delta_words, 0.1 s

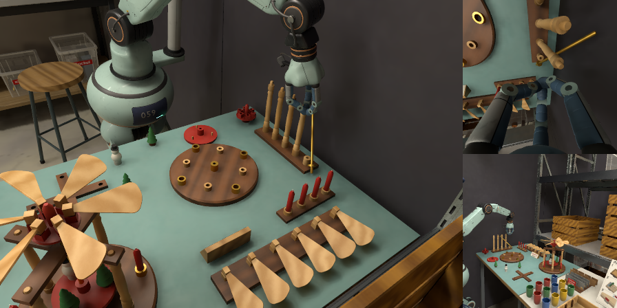R 214 435 746, 21 98 1, 98 -21 2, 0, tips 0 -3 143, 8 0 145, -3 6 144. Base. Camera 1432, 2 62 78, 100 -4 0

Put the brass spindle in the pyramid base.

R left 35 up 3 near 6 cw 2 tipleft 1t500498503i496502501m500496502
